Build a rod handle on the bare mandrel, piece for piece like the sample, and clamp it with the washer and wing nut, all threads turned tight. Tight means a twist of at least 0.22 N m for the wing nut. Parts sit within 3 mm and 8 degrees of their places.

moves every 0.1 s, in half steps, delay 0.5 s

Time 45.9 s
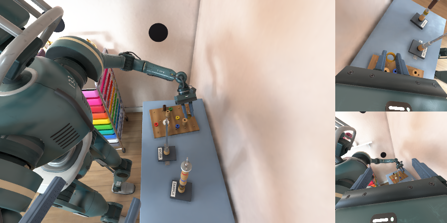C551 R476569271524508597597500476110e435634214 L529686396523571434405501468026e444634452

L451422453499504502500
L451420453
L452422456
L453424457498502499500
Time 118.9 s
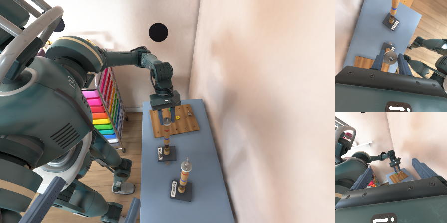C551 R476569271524508597597500476110e435634214 L501649358509594467403500474037e469627441

hold
hold
hold
hold
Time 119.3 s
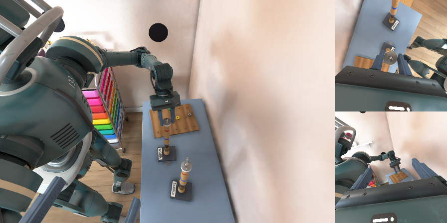C551 R476569271524508597597500476110e435634214 L501650358509594467403500474037e469627441

L496486523
L490474550
L496484571503502499500
L509506584506504501500
L526536582509506501500
L540562571511510502500
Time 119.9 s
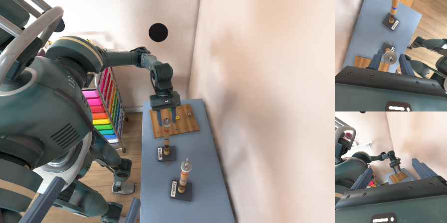C551 R476569271524508597597500476110e435634214 L501649359509594467403500474047e468626442

L544574567512510503500
L547576566513510501481
L546576568513510501500
L544574567512510500500
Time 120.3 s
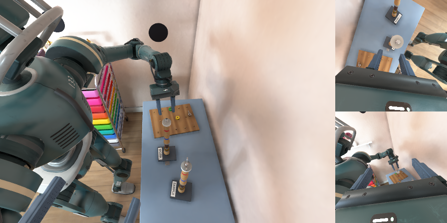C551 R476569271524508597597500476110e435634214 L502648375508595470403500476047e458619453

L545574565512510500500
L545574565513510501500
L545572565513510501500
L545572565513510501500
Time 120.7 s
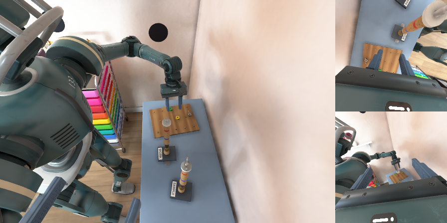C551 R476569271524508597597500476110e435634214 L512664390505597478401501484047e455621454

L545574565512510500500
L545574565512510500500
L545574563513510501500
L541574556513510501500
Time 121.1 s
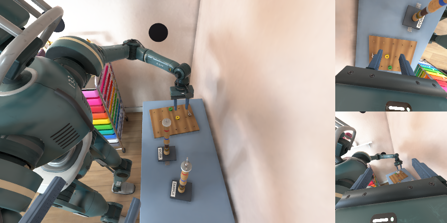C551 R476569271524508597597500476110e435634214 L522681405502599486400501491038e457625451

L530566540509508501500
L518552522
L508532507
L502514501
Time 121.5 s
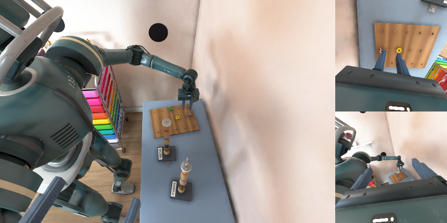C551 R476569271524508597597500476110e435634214 L531695418501600494400500498028e461628446

L501504498
hold
hold
hold
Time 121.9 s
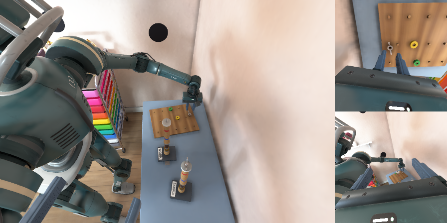C551 R476569271524508597597500476110e435634214 L538710427499600500400499503028e467633438

hold
L502522501
L502542501
L502546501
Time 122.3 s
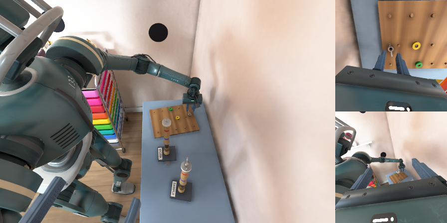C551 R476569271524508597597500476110e435634214 L538712427500600500400500503028e467634437

L502538501
L500524500
L500512500
hold
hold
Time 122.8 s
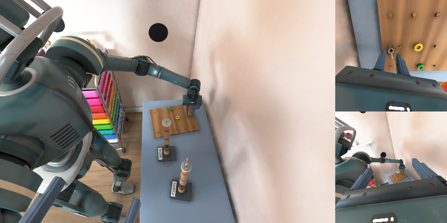C551 R476569271524508597597500476110e435634214 L538718427500600500400500503028e469636434

L500498500500500500472
hold
hold
hold
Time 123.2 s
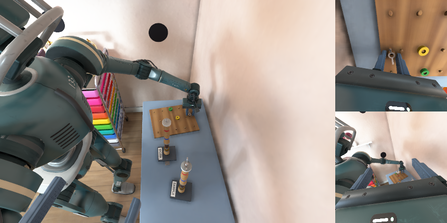C551 R476569271524508597597500476110e435634214 L539722427500600500400500503028e470638431

hold
hold
hold
hold
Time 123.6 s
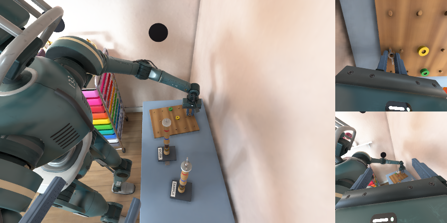C551 R476569271524508597597500476110e435634214 L539722427500600500400500503017e470638431

L500472500
L498442496
L488422484500498500500
L476412465500496500500
L465412452500494500500
L457420443499494502500
L455424437499494502500
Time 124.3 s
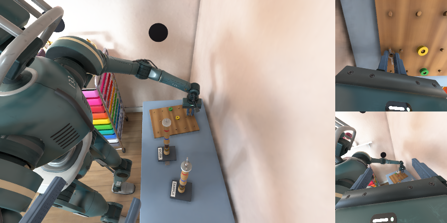C551 R476569271524508597597500476110e435634214 L539718427500600500400500503017e468635435

L456424436497494501500
L455424437497492501500
L454424436499492502500
L455424435499494502500
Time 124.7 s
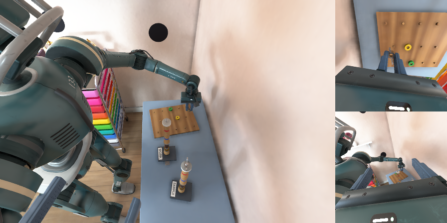C551 R476569271524508597597500476110e435634214 L532699419501600501400501500017e462629445

L456424436499494502500
L456422436500494500500
L455422435499494502500
L456422436499494502500e532482484
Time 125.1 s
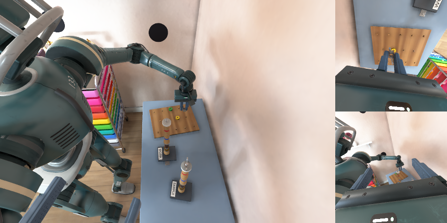C551 R476569271524508597597500476110e435634214 L522682405501600500400501495017e460624449

L455424437499494502500e541460485
L455424437499494502500e547446483
L457426438500494500500e547444479
L467444453500494500500e537452480
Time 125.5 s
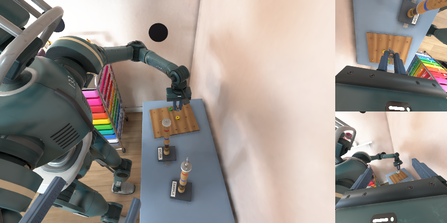C551 R476569271524508597597500476110e435634214 L512665391501600500400501491017e464622447

L477462468e525466485
L488478481e515476490
L494488490e507480500
hold
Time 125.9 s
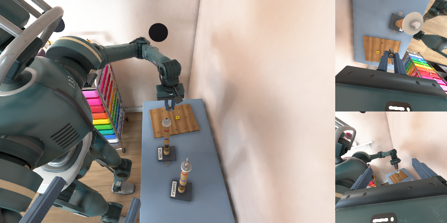C551 R476569271524508597597500476110e435634214 L501648378500600500401501486017e473612443

L501498498
hold
hold
hold
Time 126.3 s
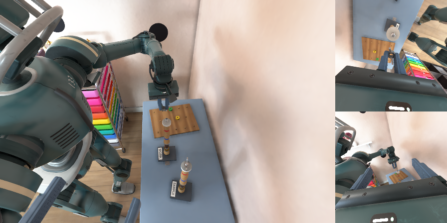C551 R476569271524508597597500476110e435634214 L497641372500600501401500484017e477606441

L505500487e509490492
L509500473e519480483
L512500463
L514502460
L512502468
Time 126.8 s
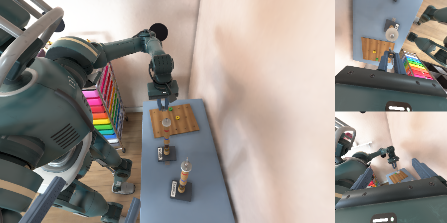C551 R476569271524508597597500476110e436634214 L497641371500600500401500484017e478605441

L509502480e511490488
L504506489498500499500e505484496
L502508497e500490500
L500512500e498498503
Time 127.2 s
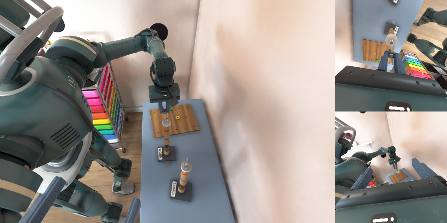C551 R476569271524508597597500476110e435634214 L498641366500600500401500484017e481603437

L500516500
hold
hold
hold
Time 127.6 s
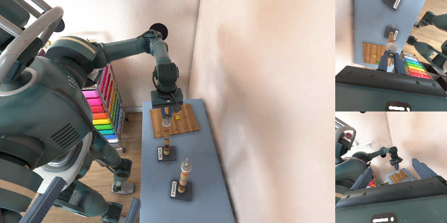C551 R476569271524508597597500476110e435634214 L500642361500600500401500484017e485601433

hold
L500508500
L500514500
L500512500
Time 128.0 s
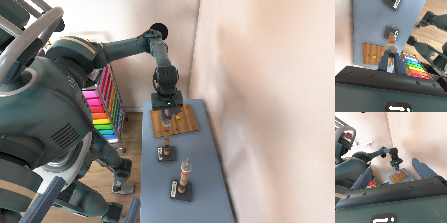C551 R476569271524508597597500476110e436634214 L500644361500600500401500484017e484602433

L500506500500506500500
L501502498500544500500
L501502498500586500500
L500500500500604500500
L501498498500606500500
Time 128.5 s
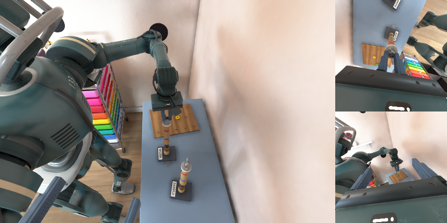C551 R476569271524508597597500476110e435634214 L500646361500600500401500484017e484603433

L500498500500606500500
L498498499499608502500
L498498499499608502500
L498498499500600500500
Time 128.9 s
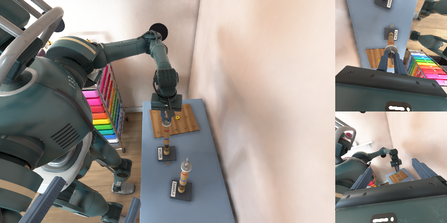C551 R476569271524508597597500476110e435634214 L500647361500600500404500527017e484603433

L497498501500562500500
hold
hold
hold
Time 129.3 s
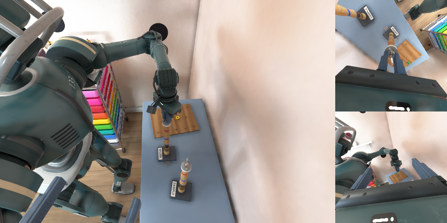C551 R476569271524508597597500476110e435634214 L501647361500600500454500589017e484603433

L497498501499500502533
hold
L499498502500500500500
hold
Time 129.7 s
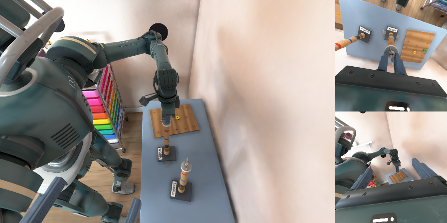C551 R476569271524508597597500476110e435634214 L501647361500600500490500599017e484603433

hold
hold
hold
hold
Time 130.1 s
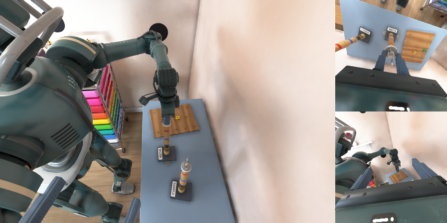C551 R476569271524508597597500476110e435634214 L500646361500600500490500600036e484603433

L530502485500488500500e513494482
L556502470500476500500
L550502462500472500500
L525502457500474500500
L497500454500474500500
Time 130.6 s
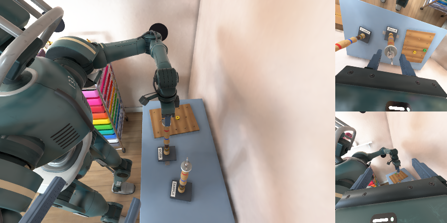C551 R476569271524508597597500476110e435634214 L500646361500600500490500600050e484603433

L471498458500472500500
L453500473501472498500
L447500495498474499500
L458500520498474499500
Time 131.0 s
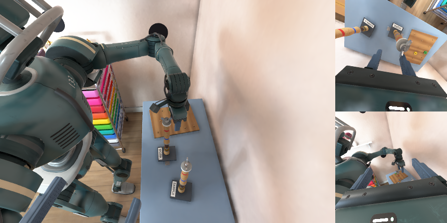C551 R476569271524508597597500476110e435634214 L509647355500600500473500596050e488602427

L474500541500472500500
L499500553501472503500
L524500558501474503500
L546500548500474500500
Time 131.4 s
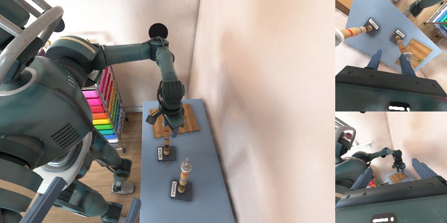C551 R476569271524508597597500476110e435634214 L503647347500600500454500589049e491603420

L560502532501474498500
L557502505501474498500
L546500480500472500500
L525500461500472500500
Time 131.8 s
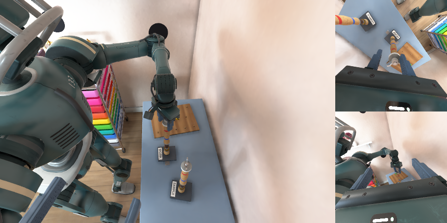C551 R476569271524508597597500476110e435634214 L500647356500600500437500577049e487603428

L501500450501474498500
L477500452501474498500
L461500464500474500500
L454500492500474500500
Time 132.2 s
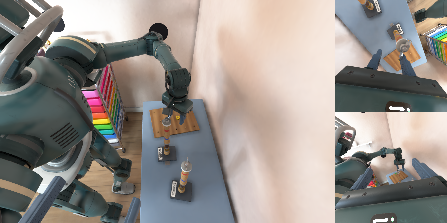C551 R476569271524508597597500476110e435634214 L512647360500600500420500560050e486603430

L455500518500472500500
L471500543500472500500
L487500559499474502500
L510500566499474502500e464488558
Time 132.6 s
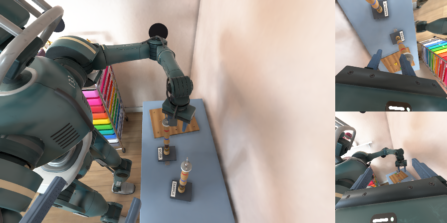C551 R476569271524508597597500476110e435634214 L510647351500600500411500545050e490604423

L529502561502472501500e472490541
L542500538502472501500
L547502511500474500500
L543502481501474498500
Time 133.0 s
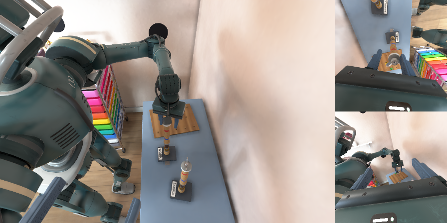C551 R476569271524508597597500476110e435634214 L502647357501600500403501526049e488605427

L531500458501474498500
L511500449501474498500
L488500449500472500500
L468500468500472500500
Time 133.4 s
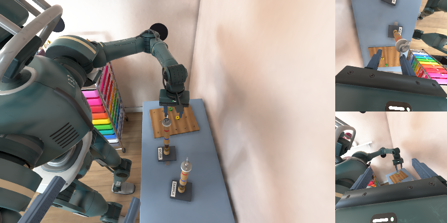C551 R476569271524508597597500476110e435634214 L508647367499600500400499505050e482603436

L453500489500474500500
L449500517498474499500
L454500540500474500500
L471500557499472502500
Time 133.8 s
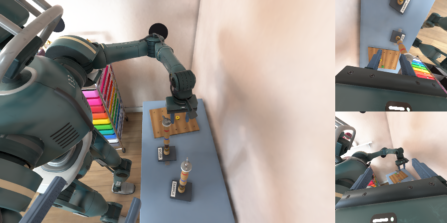C551 R476569271524508597597500476110e435634214 L513647358500600500401500484050e487604429

L490500566499472502500
L511500557502474501500
L532500537502474501500
L547502511502474501500
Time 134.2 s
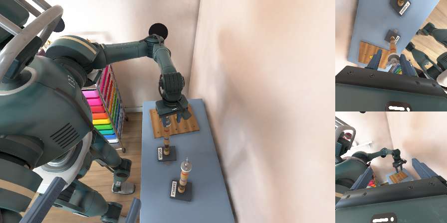C551 R476569271524508597597500476110e435634214 L504647358501600500407501464049e487605429

L549502487500474500500
L539500465501474498500
L522500450501472498500e534496457
L495500453500472500500
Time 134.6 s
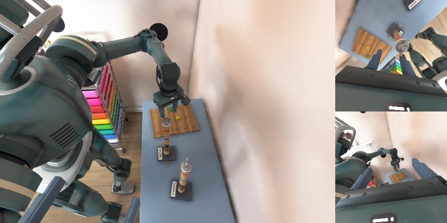C551 R476569271524508597597500476110e435634214 L503647370500600500416500446050e479604440

L470500464500472500500
L449500484498474499500
L437500505498474499500
L441500530500472500500
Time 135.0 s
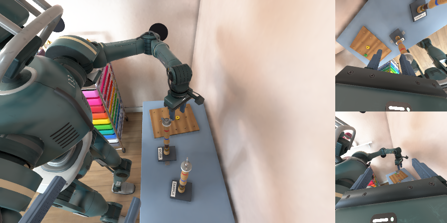C551 R476569271524508597597500476110e435634214 L512648365500600500431500428049e484604433

L452500546502472501500
L477500551502474501500
L504500549500474500500
L531502534499474502500
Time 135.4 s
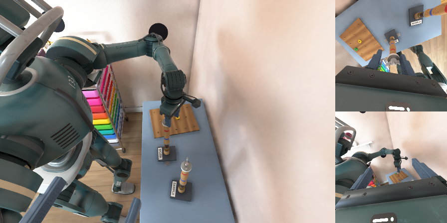C551 R476569271524508597597500476110e435634214 L503648361500600500448500415050e484605433

L549502519502474501500
L552500493502474501500
L546500473500472500500
L524500458501472498500
